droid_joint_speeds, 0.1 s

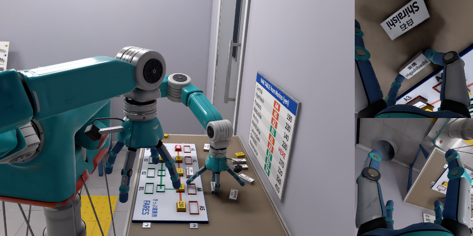R joints 123 92 -94 119 -59 95 153, 368 -331 1118, 0 0 -100, 22 98 0, 126, tips 0 -73 123, 72 0 123, 0 72 123, -72 0 123. L joints 87 31 -88 75 -87 74 -25, 539 97 836, 1 0 -100, 8 -100 0, 56, tips 0 34 124, 96 0 109, 0 -35 123, -96 0 109. Torso joints 408. Base. Camera 480 -838 1435, -8 93 -35, 99 10 3

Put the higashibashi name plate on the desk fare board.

[0.00, 0.00, 0.00, 0.00, 0.00, 0.00, 0.00, 0.00, 0.000, 0.000, 0.000, 0.000, 0.000, 0.000, 0.000, 0.000, 0.000, 0.000, 0.000, 0.000, 0.00, 0.00, 0.00, 0.00, 0.00, 0.00, 0.00, 0.68, 0.000, -0.011, -0.002, -0.014, 0.000, 0.009, 0.000, 0.000, 0.000, 0.013, 0.000, 0.009, 0.000, 0.000, 0.000, 0.00]
